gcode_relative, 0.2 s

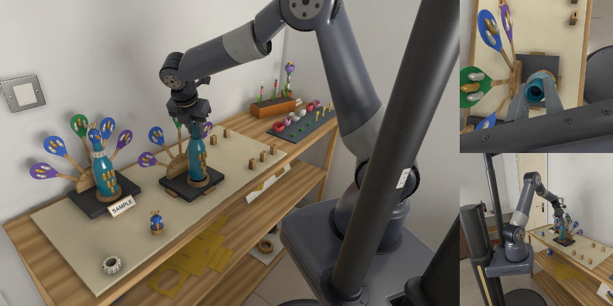R 471 309 219, 32 -25 -91, -63 -77 0, 23. Base. Camera -302 481 625, 80 -29 -52, -33 -94 2

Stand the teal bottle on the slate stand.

G91 G1 X0.7 Y-2.5 Z-4.7 A0.0 B0.0 C-0.5 S17.7
